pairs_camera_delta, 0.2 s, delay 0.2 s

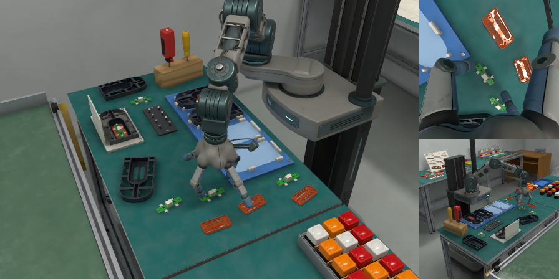R 18 121 1153, 2 78 63, -74 43 -52, 85, tips 0 -52 158, 124 0 138, 0 52 158, -124 0 138. Base. Camera 1675, -1 -78 -62

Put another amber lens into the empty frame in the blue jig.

position x=-1 y=+55 z=-64 rotation rx=-0.4 ry=+11.9 rz=+9.8 grip=+1 thumb thumb_x=+0 thumb_y=+0 thumb_z=+0 index index_x=-1 index_y=+0 index_z=+1 middle middle_x=+0 middle_y=+0 middle_z=+0 ring ring_x=+0 ring_y=+0 ring_z=-1 | base forward=+0 left=+0 turn_left=+0.0
